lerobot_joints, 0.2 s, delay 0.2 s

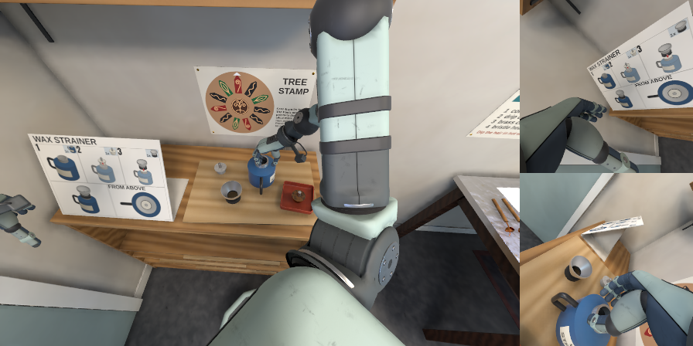R joints 147 17 -50 123 -54 -11 -70, 393 -359 173, 3 -1 -100, 80 59 2, 32, tips 13 17 104, 18 61 105, 3 61 105, -10 62 102. L joints 135 36 64 107 68 -1 -21, 533 174 297, 0 0 -100, -100 0 0, 81, tips 13 10 103, 18 -89 104, 3 -89 105, -11 -90 102. Torso joints 794. Base. Head -44 52. Camera 109 -52 660, 44 -42 -79, -69 -72 0
{"right_j1.pos": 147.4, "right_j2.pos": 17.4, "right_j3.pos": -50.3, "right_j4.pos": 123.2, "right_j5.pos": -54.1, "right_j6.pos": -11.1, "right_j7.pos": -70.4, "right_grip.pos": 39, "right_thumb_x.pos": 12.6, "right_thumb_y.pos": 17.3, "right_thumb_z.pos": 104.4, "right_index_x.pos": 17.5, "right_index_y.pos": 61.4, "right_index_z.pos": 104.9, "right_middle_x.pos": 3.4, "right_middle_y.pos": 61.4, "right_middle_z.pos": 105.0, "right_ring_x.pos": -10.2, "right_ring_y.pos": 61.6, "right_ring_z.pos": 102.1, "left_j1.pos": 135.5, "left_j2.pos": 36.4, "left_j3.pos": 63.7, "left_j4.pos": 106.6, "left_j5.pos": 67.7, "left_j6.pos": -0.6, "left_j7.pos": -21.3, "left_grip.pos": 100, "left_thumb_x.pos": 12.6, "left_thumb_y.pos": 10.3, "left_thumb_z.pos": 103.3, "left_index_x.pos": 17.7, "left_index_y.pos": -89.0, "left_index_z.pos": 104.3, "left_middle_x.pos": 3.4, "left_middle_y.pos": -89.5, "left_middle_z.pos": 105.3, "left_ring_x.pos": -10.6, "left_ring_y.pos": -90.1, "left_ring_z.pos": 102.1, "t1.pos": 794.1, "forward.pos": 0.0, "left.pos": 0.0, "turn_left.pos": 0.0, "pan.pos": -43.9, "tilt.pos": 52.4}

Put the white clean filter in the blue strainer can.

{"right_j1.pos": 137.4, "right_j2.pos": 15.1, "right_j3.pos": -32.9, "right_j4.pos": 101.0, "right_j5.pos": -51.1, "right_j6.pos": -15.7, "right_j7.pos": -54.1, "right_grip.pos": 39, "right_thumb_x.pos": 12.5, "right_thumb_y.pos": 17.1, "right_thumb_z.pos": 104.4, "right_index_x.pos": 17.5, "right_index_y.pos": 61.5, "right_index_z.pos": 104.9, "right_middle_x.pos": 3.4, "right_middle_y.pos": 61.3, "right_middle_z.pos": 105.1, "right_ring_x.pos": -10.2, "right_ring_y.pos": 60.9, "right_ring_z.pos": 102.0, "left_j1.pos": 135.6, "left_j2.pos": 36.4, "left_j3.pos": 63.7, "left_j4.pos": 106.7, "left_j5.pos": 67.8, "left_j6.pos": -0.6, "left_j7.pos": -21.2, "left_grip.pos": 100, "left_thumb_x.pos": 12.6, "left_thumb_y.pos": 10.3, "left_thumb_z.pos": 103.3, "left_index_x.pos": 17.7, "left_index_y.pos": -89.0, "left_index_z.pos": 104.3, "left_middle_x.pos": 3.4, "left_middle_y.pos": -89.5, "left_middle_z.pos": 105.3, "left_ring_x.pos": -10.6, "left_ring_y.pos": -90.1, "left_ring_z.pos": 102.1, "t1.pos": 794.1, "forward.pos": 0.0, "left.pos": 0.1, "turn_left.pos": 0.0, "pan.pos": -43.9, "tilt.pos": 52.3}
